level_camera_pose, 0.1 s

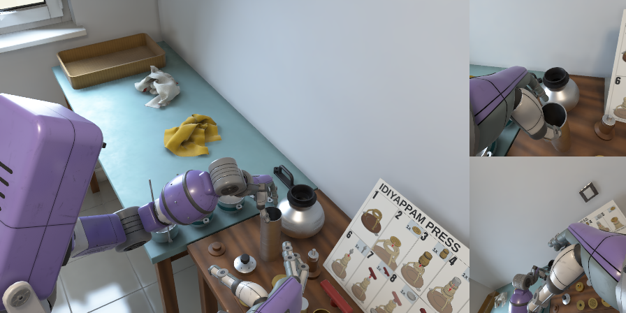R 21 542 423, -36 23 90, 93 5 36, 96, tips 15 -12 123, 21 106 124, 4 106 125, -13 107 122. L 85 850 834, 32 94 -11, -37 1 -93, 34, tips 14 -12 125, 15 -79 126, 6 -44 67, -10 -42 59. Camera 1855, -1 63 78, 100 1 0
R505635356464523590593505536096t500500500i500500500m500500500r500500500 L521713458532594489463501407034t500500500i500500500m500500500r500500500

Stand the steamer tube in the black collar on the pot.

L521713458532594489463501407042t500505500i500493500m500500506r500501505
